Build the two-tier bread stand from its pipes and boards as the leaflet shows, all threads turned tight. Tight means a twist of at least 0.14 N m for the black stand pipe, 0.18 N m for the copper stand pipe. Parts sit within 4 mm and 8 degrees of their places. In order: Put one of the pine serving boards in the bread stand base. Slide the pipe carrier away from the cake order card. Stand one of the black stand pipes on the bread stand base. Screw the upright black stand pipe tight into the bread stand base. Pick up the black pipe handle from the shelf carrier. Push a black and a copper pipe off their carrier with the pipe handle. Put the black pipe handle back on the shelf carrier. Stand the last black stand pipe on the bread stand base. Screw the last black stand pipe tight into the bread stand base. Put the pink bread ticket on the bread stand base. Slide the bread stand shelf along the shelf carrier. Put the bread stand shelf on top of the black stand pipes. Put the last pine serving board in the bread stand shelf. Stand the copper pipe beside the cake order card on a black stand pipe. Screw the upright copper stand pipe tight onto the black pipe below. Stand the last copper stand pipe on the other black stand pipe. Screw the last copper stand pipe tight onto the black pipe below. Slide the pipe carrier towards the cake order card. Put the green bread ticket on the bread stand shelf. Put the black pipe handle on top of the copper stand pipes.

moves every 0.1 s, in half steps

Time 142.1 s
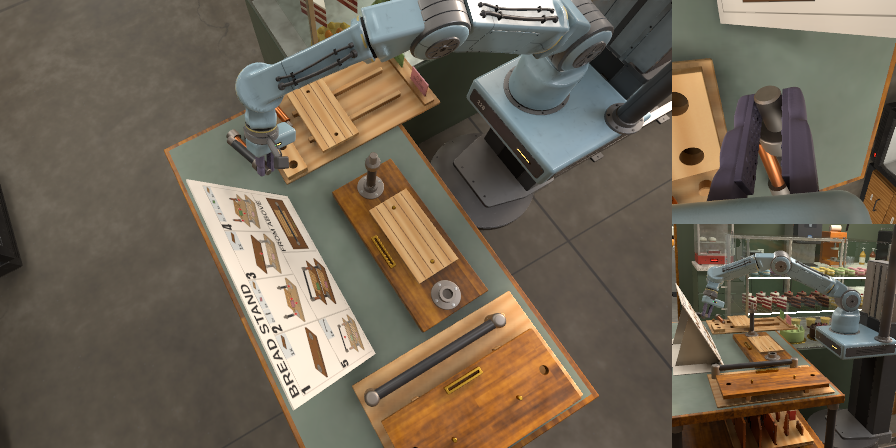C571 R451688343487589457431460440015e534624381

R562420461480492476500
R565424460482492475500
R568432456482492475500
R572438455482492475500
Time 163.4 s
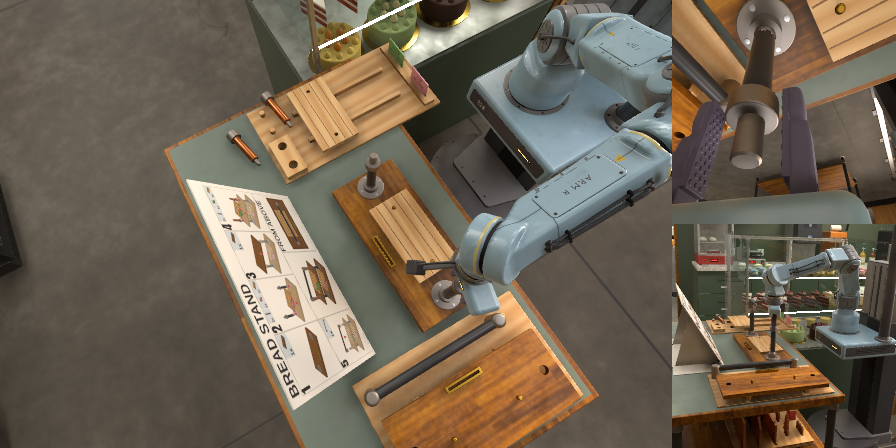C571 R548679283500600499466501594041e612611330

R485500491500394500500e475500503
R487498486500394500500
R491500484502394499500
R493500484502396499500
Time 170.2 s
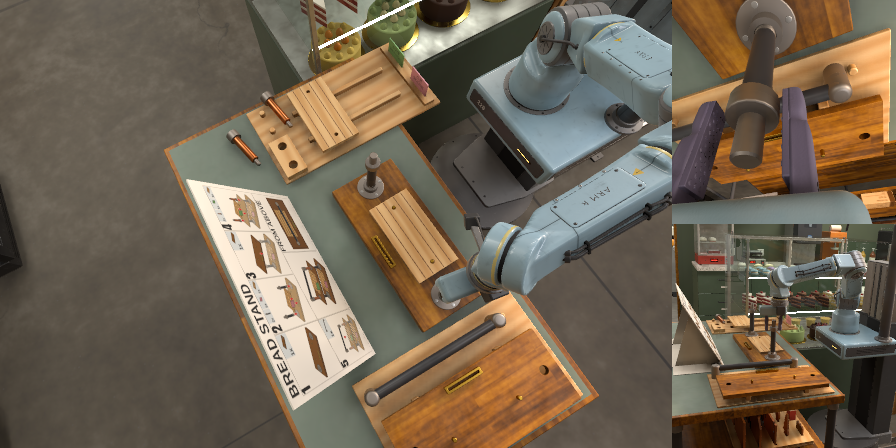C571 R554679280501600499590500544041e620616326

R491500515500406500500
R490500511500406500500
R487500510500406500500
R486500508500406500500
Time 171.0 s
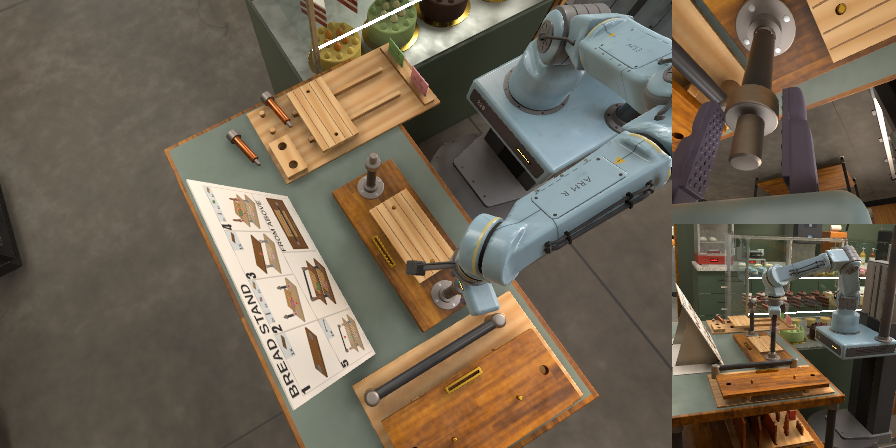C571 R548679283500600499466501594041e613612329

R483498492500396500500
R486500489502394499500
R489502485502396499500
R493502484500392500500
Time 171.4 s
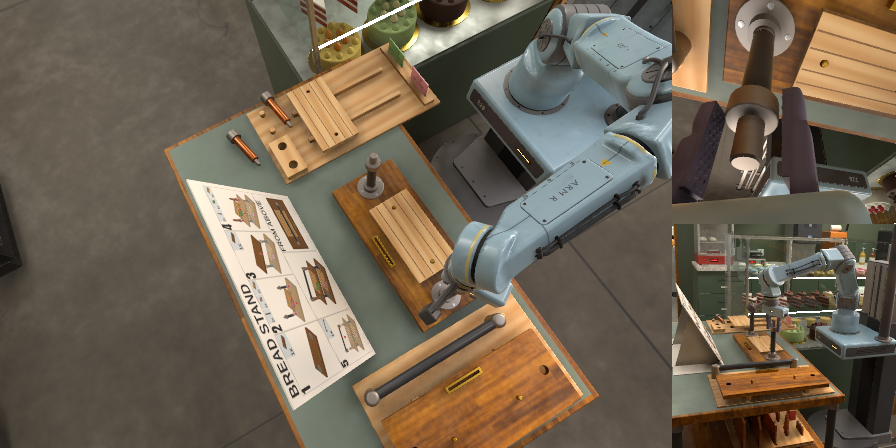C571 R545679280500600500409500541041e608612330

R495500485500394500500
R499498483500396500500
R501500482499392498500
R505500482500394500500e488504499
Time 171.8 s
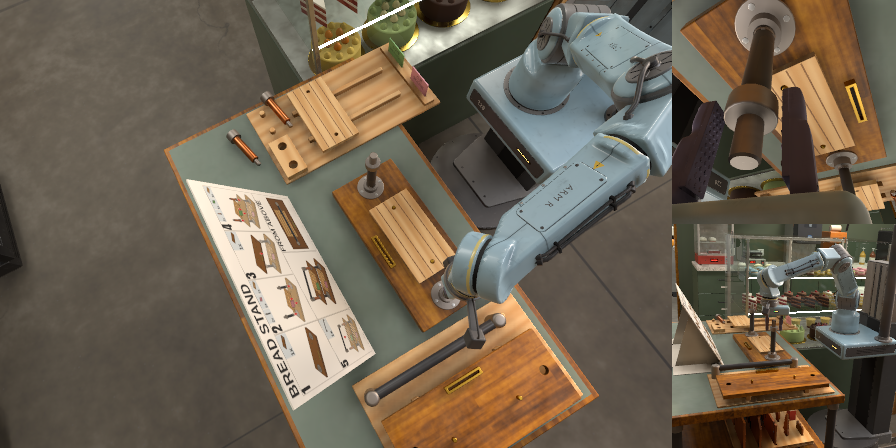C571 R545679276500600499407500463041e604611331

R508500483500394500500e495504498
R515500484502392499500
R513500490502394499500
R515500493500396500500
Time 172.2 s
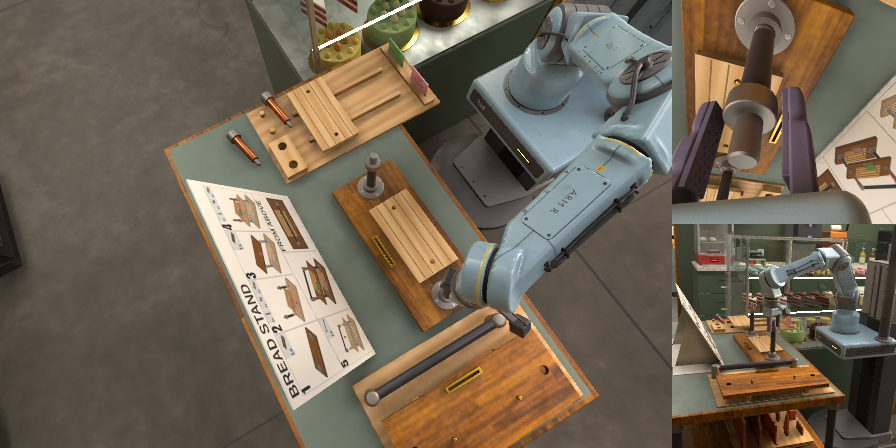C571 R548679273500600499463500407041e603611331

R517500494500398500500
R517500499500400500500
R516500502500400500500
R517500508500400500500
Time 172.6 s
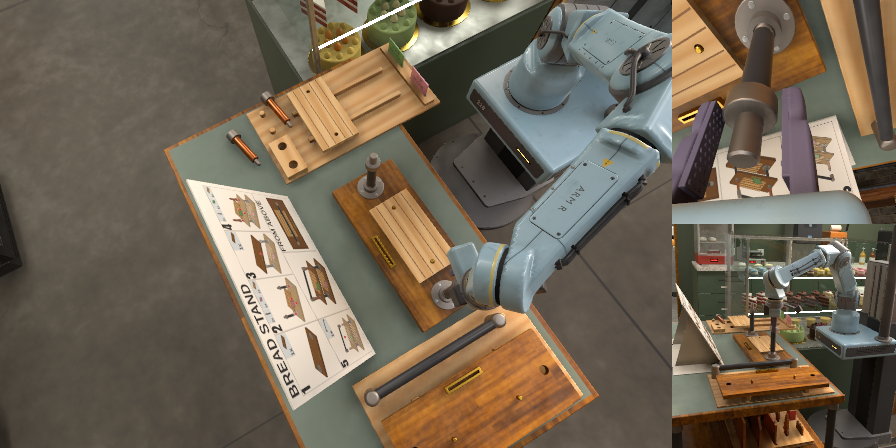C571 R551679274500600499537499407041e602608333

R514500511500402500500
R508498512500418500500
R501500508500454500500
R499500503500486500460
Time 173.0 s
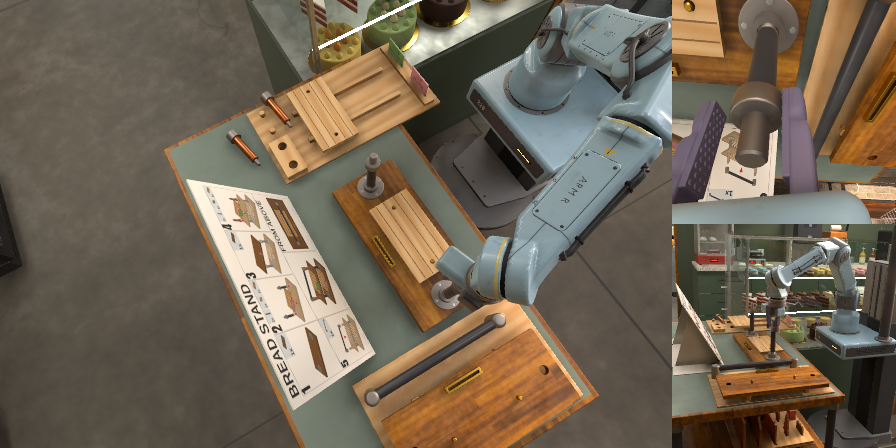C571 R553679275500600499576499435041e601604337

hold
hold
hold
hold
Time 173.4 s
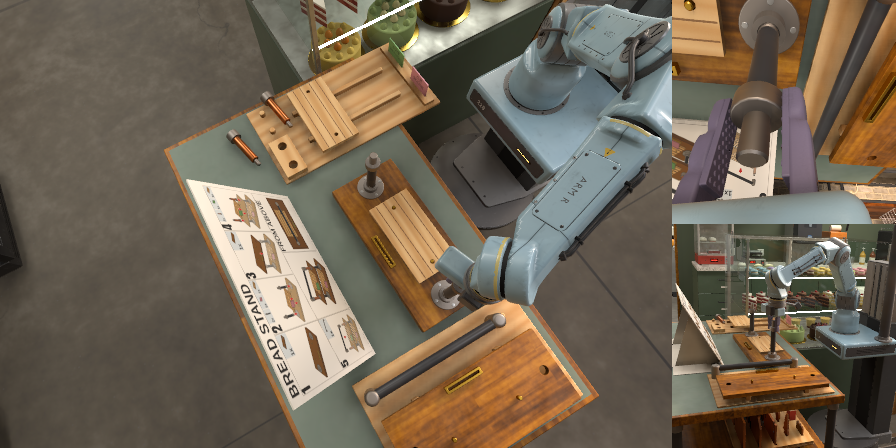C571 R553679276500600499576499435031e601604337

hold
R499500498500516500500
R494500496500556500500
R490500493500590500500
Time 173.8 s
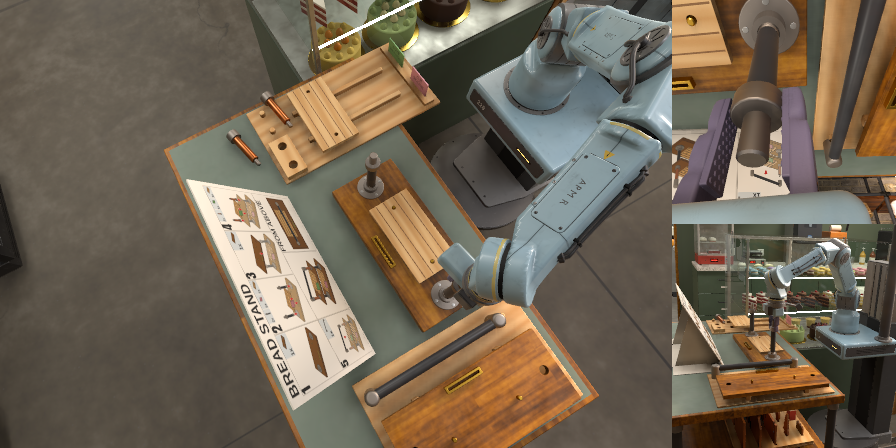C571 R552679275500600499555499417031e602605336

R489500494500600500500
R487500495500602500500
R487500499500604500500
R487500501500602500500
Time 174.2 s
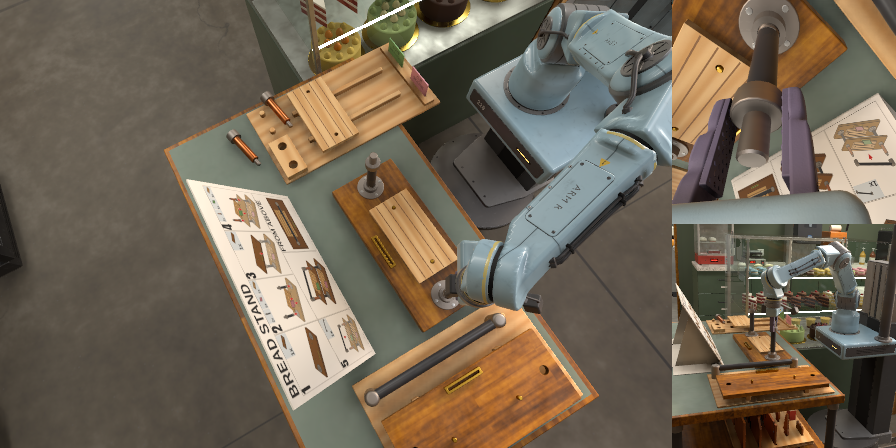C571 R549679274501600499482499402031e602609333

R486500504500604500500
R487500506500606500500
R489500509501608502500
R492500510501606502500
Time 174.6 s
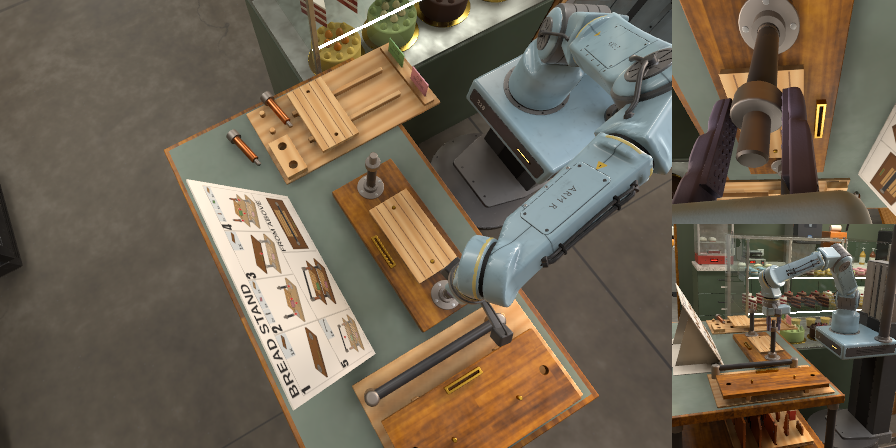C571 R546679276500600500417500444031e604611331

R494500511500608500500
R497500512498606501500e516506493
R499500513498606501500e521506493
R501500513498608501500e521504493
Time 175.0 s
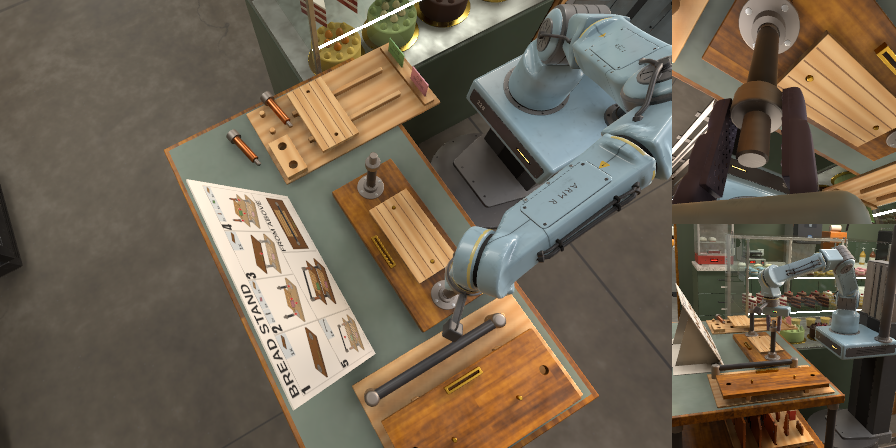C571 R546679279501600499402501521031e607612330

R503500512501606502500e525506491
R507500510501606502500e525506491
R509500509499604503500
R510500507499602503500
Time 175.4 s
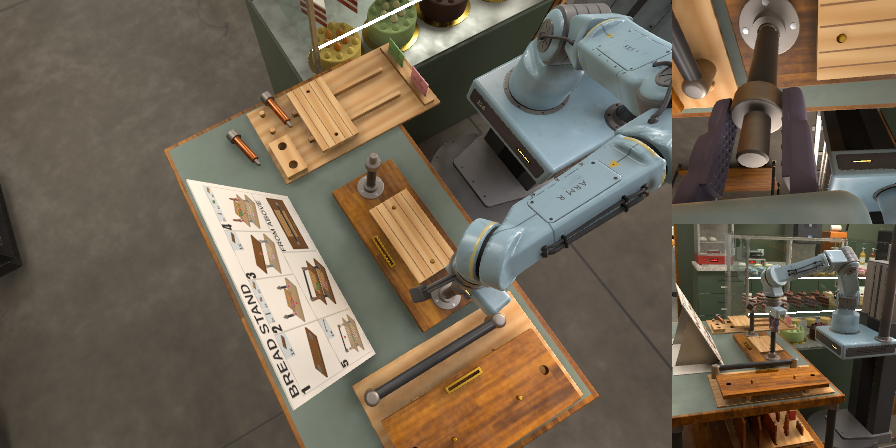C571 R548679282501600499446501584031e612613328

R511500504501602502500
R512500503500602500500
R511500500500598500500
R513500499500598500500
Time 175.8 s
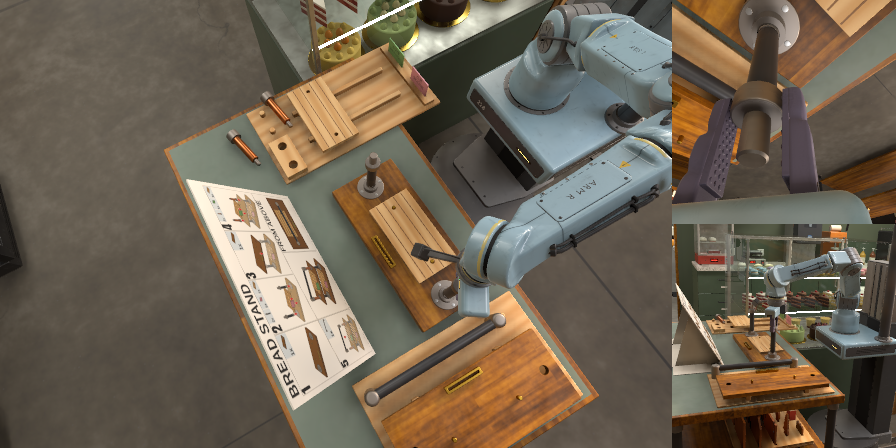C571 R550679282501600499518501598031e615613328

R511500495501598502500
R510500493501596502500
R507500492500594500500
R507500490500594500500e509514491
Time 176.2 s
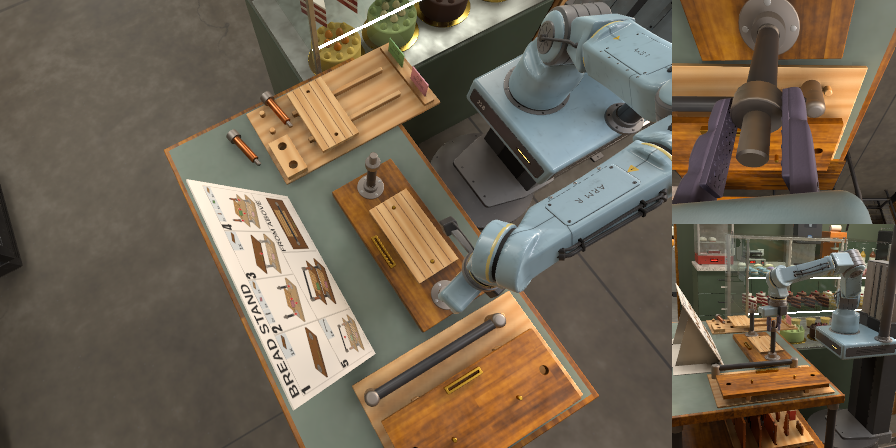C571 R553679280501600499579500561031e618615327

R507500490500594500500
R504500489500592500500
R501500488500592500500e504518489
R500500489501586502500e504520489
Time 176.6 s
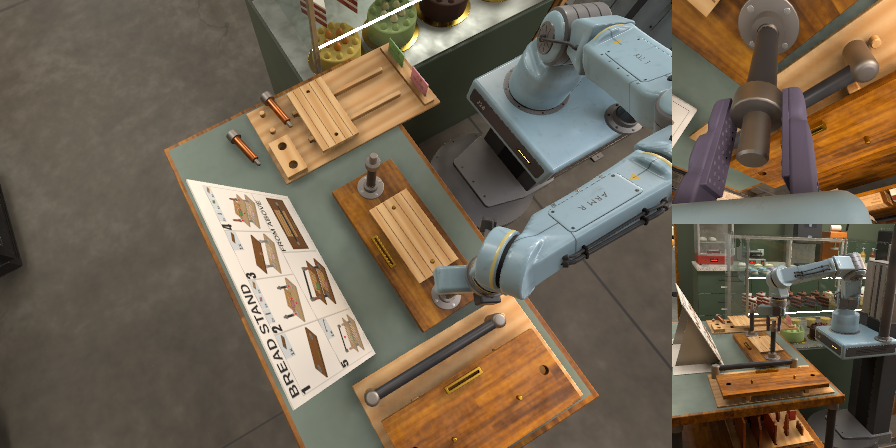C571 R553679278501600499600499496031e619618325

R499500494501550502500e502510495
R499500498500518500500
hold
hold
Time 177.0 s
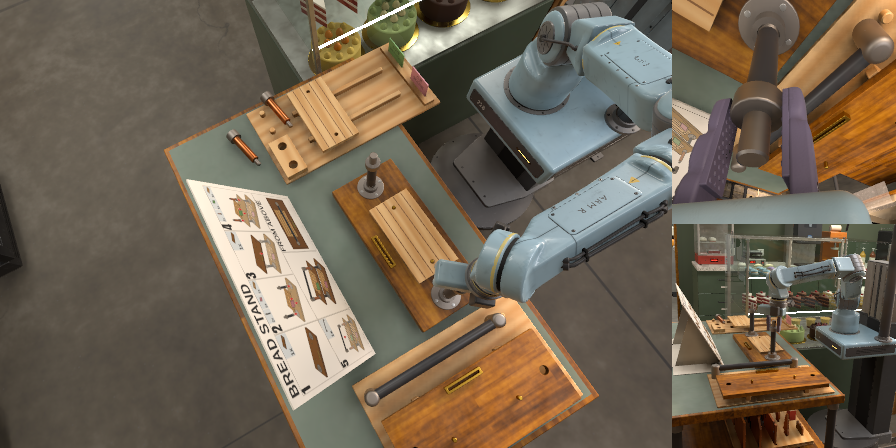C571 R553679277501600499598499481031e619619324

R500500500500500500510
hold
hold
hold
